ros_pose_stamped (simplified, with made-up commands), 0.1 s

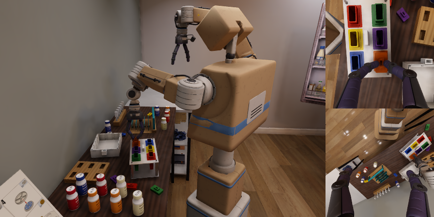R 380 -137 512, 2 0 -100, 0 100 0, 126, tips 0 -74 146, 0 74 147. L 426 194 133, -21 18 -96, 66 75 -1, 9, tips 0 17 146, 0 -9 146. Base. Camera -380 870 683, 63 -70 -35, -75 -67 -1
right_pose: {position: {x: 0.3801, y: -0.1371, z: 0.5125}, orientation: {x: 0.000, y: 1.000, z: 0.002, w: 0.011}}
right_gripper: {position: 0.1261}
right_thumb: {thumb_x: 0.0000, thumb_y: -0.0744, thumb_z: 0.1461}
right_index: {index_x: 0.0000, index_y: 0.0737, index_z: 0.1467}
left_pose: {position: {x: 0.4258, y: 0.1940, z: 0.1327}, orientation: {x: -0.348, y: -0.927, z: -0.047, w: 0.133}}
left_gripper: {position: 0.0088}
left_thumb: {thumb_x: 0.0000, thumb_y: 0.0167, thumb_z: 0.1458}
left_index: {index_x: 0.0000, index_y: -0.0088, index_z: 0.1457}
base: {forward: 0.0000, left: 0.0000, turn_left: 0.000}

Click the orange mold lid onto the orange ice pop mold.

right_pose: {position: {x: 0.3800, y: -0.1369, z: 0.5125}, orientation: {x: 0.000, y: 1.000, z: 0.002, w: 0.011}}
right_index: {index_x: 0.0000, index_y: 0.0736, index_z: 0.1468}
left_pose: {position: {x: 0.4263, y: 0.1938, z: 0.1285}, orientation: {x: -0.349, y: -0.927, z: -0.045, w: 0.130}}
left_gripper: {position: 0.0000}
left_thumb: {thumb_x: 0.0000, thumb_y: 0.0126, thumb_z: 0.1436}
left_index: {index_x: 0.0000, index_y: -0.0025, index_z: 0.1432}
base: {forward: -0.0001, left: 0.0000, turn_left: 0.000}
